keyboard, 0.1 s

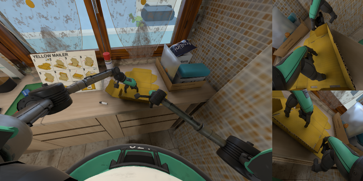R 102 544 347, 1 100 -2, 11 2 99, 28, tips 16 18 107, 16 76 108, 6 44 74, -10 40 66, -21 39 60. L -34 561 457, 1 100 2, -100 1 -6, 53, tips 16 1 124, 15 -91 126, 6 -44 73, -10 -41 65, -21 -39 59. Base. Head 3 50. Camera 578, 0 77 64, 100 0 0

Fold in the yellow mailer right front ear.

R> a9 f1 w1 x17 thumb 0 2 -1 index 0 -2 -1 L> x14 thumb 0 -5 0 index 0 5 0 middle 0 0 -1 ring 0 0 -1
